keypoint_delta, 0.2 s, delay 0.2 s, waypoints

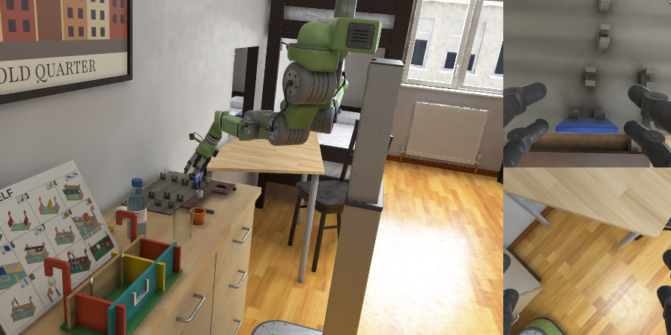R 352 462 2101, -25 90 36, 88 5 48, 126, tips 18 -74 147, 18 74 147, -18 74 147, -18 -74 147. L -186 610 1720, -42 90 12, 27 0 96, 69, tips 19 42 146, 18 -43 147, -18 -43 146, -18 43 147. Base. Camera 686, 3 32 95, 100 -9 0

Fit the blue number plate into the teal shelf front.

R500500500500500498499500501t500500500i500500500m500500500r500500500 L500500500488499456513499547t500475496i500533493m500533493r500467493 B500500500
